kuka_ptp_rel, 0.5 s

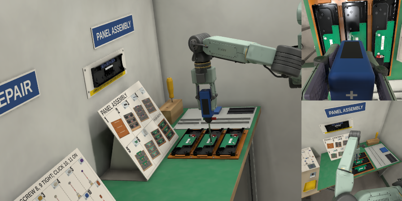R joints -97 109 72 115 65 98 64, 556 230 176, -1 1 -100, 100 5 -1, 42. Torso joints 600. Base. Camera -59 1842 694, 45 -85 -27, -89 -44 -13

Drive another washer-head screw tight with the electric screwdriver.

PTP_REL {A1 -0.08, A2 -0.09, A3 -0.01, A4 0.42, A5 0.36, A6 -0.16, A7 0.21}
GRIP(31.9)
